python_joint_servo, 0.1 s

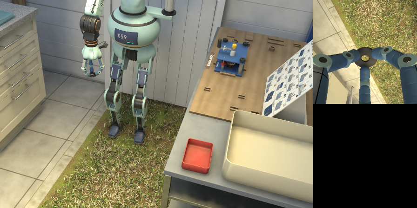R joints 1 45 91 0 39 -37, 542 -5 868, -1 0 -100, 80 60 -1, 25, tips 0 -18 146, 19 10 146, -20 12 146. Torso joints 310. Base. Camera 1854 631 1755, -79 -18 -59, -28 96 8
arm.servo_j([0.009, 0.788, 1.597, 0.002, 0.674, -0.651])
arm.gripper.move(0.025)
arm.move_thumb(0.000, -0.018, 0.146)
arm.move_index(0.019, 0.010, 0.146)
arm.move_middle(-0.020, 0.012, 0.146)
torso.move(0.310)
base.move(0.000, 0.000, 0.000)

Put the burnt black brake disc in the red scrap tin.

arm.servo_j([0.010, 0.729, 1.530, 0.001, 0.800, -0.712])
arm.gripper.move(0.011)
arm.move_thumb(0.000, -0.007, 0.141)
arm.move_index(0.003, 0.002, 0.138)
arm.move_middle(-0.005, 0.003, 0.138)
